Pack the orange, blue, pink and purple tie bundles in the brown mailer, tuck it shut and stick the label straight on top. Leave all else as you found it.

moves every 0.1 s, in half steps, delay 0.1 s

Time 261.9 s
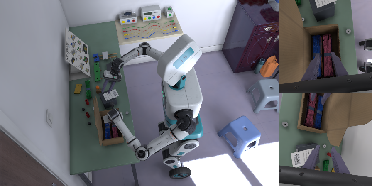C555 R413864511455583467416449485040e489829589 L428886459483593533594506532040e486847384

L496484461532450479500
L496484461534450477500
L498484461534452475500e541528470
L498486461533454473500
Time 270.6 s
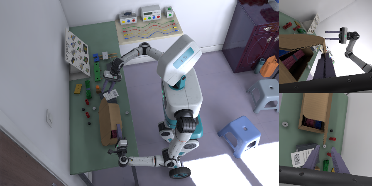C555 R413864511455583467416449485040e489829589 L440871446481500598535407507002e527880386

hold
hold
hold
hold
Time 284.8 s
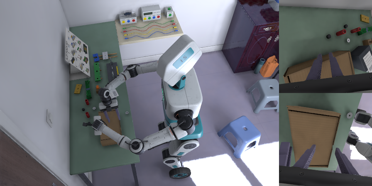C555 R432883464516595472598489519058e465836542 L398891454477587544493454588024e478830386

R539382521459486503500e519496584 L503448472
R546384530448484508500 L501460482
R540388543443488513500 L502480490
R527392557442492519500
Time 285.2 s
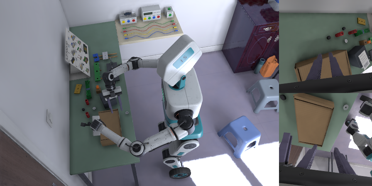C555 R440858471514580442595505529058e472837563 L398882450477587544494454588024e479826381

R512402573445496530500
R499416583450502536500
R492450588463508541500
R487482591475514544500e625500593
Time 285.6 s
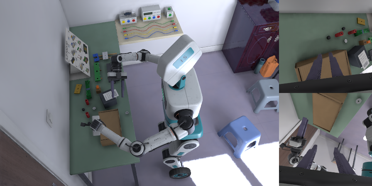C555 R441841486497558419591535522058e487841581 L398882450477587544494454588024e479826381

R487510581487514540500e621486580
R491532567499510534500
R493546558505510531500
R493552556507510530500
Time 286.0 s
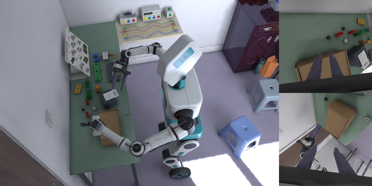C555 R439844503474547416578562511058e512839598 L398882450477587544494454588024e479826381

R493558554513510531500e573504514
R493564554517512531500e570548491
R491570557519514531500e576564480
R489588569528526529500e587550478
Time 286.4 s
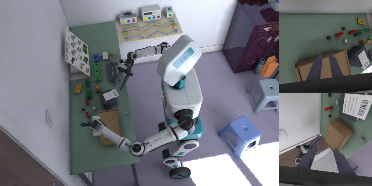C555 R436859516453547425559580513058e534845600 L398883449477587544493454588024e479826381

R489602579534536528500e596540473
R493606580535540520500e587540465
R496604574535538512500
R499586557527526508500
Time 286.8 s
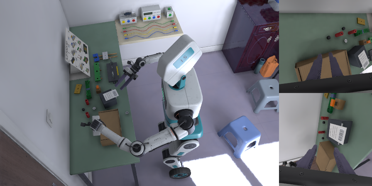C555 R435879532430552451550585518058e549852595 L398882450477587544494454588024e479826382

R502560539519514505500
R503532521
R501512506
R500502500500502498500
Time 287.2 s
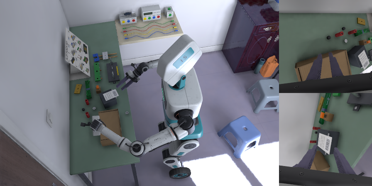C555 R435890539424554464549584523058e557858589 L398882450477587544494454588024e479825382

hold
hold
R477516490500498500500
R455530480
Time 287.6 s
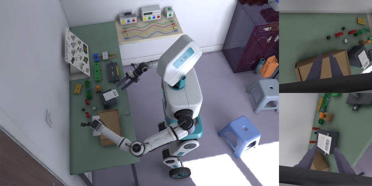C555 R433891538424554464549584523058e555860588 L399882450477587544494454588024e479825382

R449534478502498500500
R458530481
R476516488
hold
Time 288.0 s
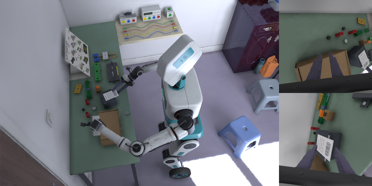C555 R424897534424555464549584524058e545865585 L398882450477587544494454588024e479825382

hold
hold
R500500500500500500460 L500500500500500500503
R500500500500500500460
R500500500500500500460
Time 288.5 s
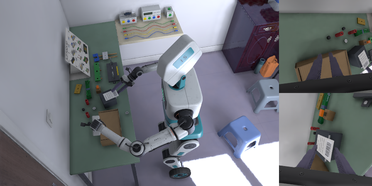C555 R424897534424555464549584524058e545866584 L398882450477587544494454588024e479825382

R500500500500500500460
R500500500500500500473
hold
hold
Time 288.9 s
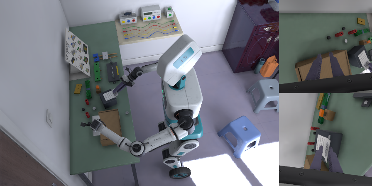C555 R424897534424555464549584524018e545866584 L398882450477587544494454588027e479825382

hold
R500498500 L504500499498502500500
R500482500 L532506493492508499500
R500464500 L559512483484514499500
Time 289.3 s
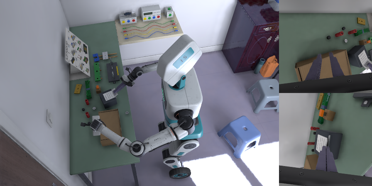C555 R424897534424555464549584524000e545865585 L400882449478588543495455589027e479825380

R502454500 L577508460472512508500
R502450500 L583502438459506516500
R500448500 L571494426455490515500
R498444500e485482520 L551486423458474511500
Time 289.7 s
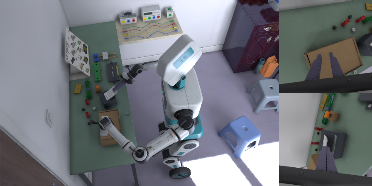C555 R424886534424555464549584524000e543863587 L416884439473594522502478598027e485820367

R498438500 L533482432466470507500
R499436492500496500500 L520482449477474502500
R495452455503478496500 L509488471488484500500
R492476414508456491500
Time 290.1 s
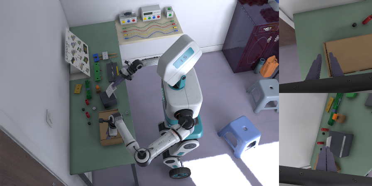C555 R424873532426555462548584526000e535858592 L423880426466594495484499599027e486816366

R489496393509444491500
R491508383507438493500e389500472
R492512377505434495500e387520445
R492512375503434496500e388522427 L500500500
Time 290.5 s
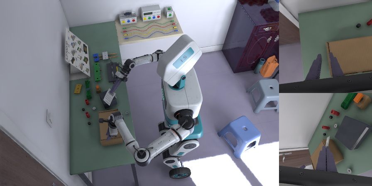C555 R422873508451562439537578550000e511856587 L423880426466594494483500598027e485816366

R494510377498434500500
R493508379494434501500
R493508381491436503500
R494506388489440502500
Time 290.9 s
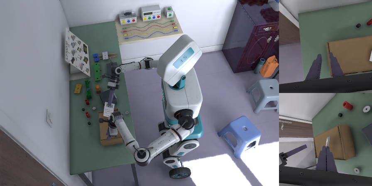C555 R421875484483561423513579560000e493858573 L423880426467594494483500598027e485816366

R496504412489452502500
R497504441491468503500
R499504471495484503500
R497502491
